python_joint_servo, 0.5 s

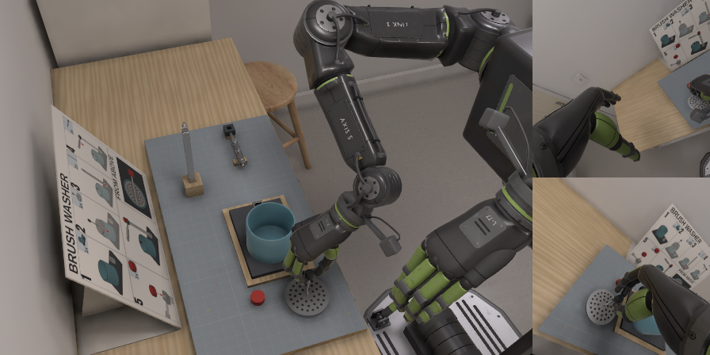R joints 101 17 -119 111 50 -72 113, 474 -27 114, 3 -1 -100, 100 -8 3, 17, tips 15 32 124, 24 64 125, 6 64 125, -10 40 66, -22 39 59. L joints 114 54 -75 120 86 -98 64, 422 199 400, 0 0 -100, -100 0 0, 96, tips 15 12 123, 21 -106 124, 4 -106 125, -13 -107 122, -28 -104 102. Torso joints 454. Camera 768 461 1010, -26 -61 -75, -93 38 0
right.servo_j([1.762, 0.290, -2.076, 1.935, 0.874, -1.265, 1.964])
right.gripper.move(0.017)
right.move_thumb(0.015, 0.032, 0.124)
right.move_index(0.024, 0.064, 0.125)
right.move_middle(0.006, 0.064, 0.125)
right.move_ring(-0.010, 0.040, 0.066)
right.move_little(-0.022, 0.039, 0.059)
left.servo_j([1.990, 0.946, -1.305, 2.086, 1.495, -1.706, 1.117])
left.gripper.move(0.096)
left.move_thumb(0.015, 0.012, 0.123)
left.move_index(0.021, -0.106, 0.124)
left.move_middle(0.004, -0.106, 0.125)
left.move_ring(-0.013, -0.107, 0.122)
left.move_little(-0.028, -0.104, 0.102)
torso.move(0.454)

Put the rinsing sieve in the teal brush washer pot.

right.servo_j([1.761, 0.289, -2.081, 1.934, 0.870, -1.262, 1.967])
right.gripper.move(0.000)
right.move_thumb(0.016, 0.041, 0.121)
right.move_index(0.023, 0.058, 0.124)
right.move_middle(0.006, 0.059, 0.123)
right.move_ring(-0.010, 0.040, 0.061)
right.move_little(-0.021, 0.039, 0.055)
left.servo_j([1.991, 0.945, -1.305, 2.085, 1.496, -1.707, 1.117])
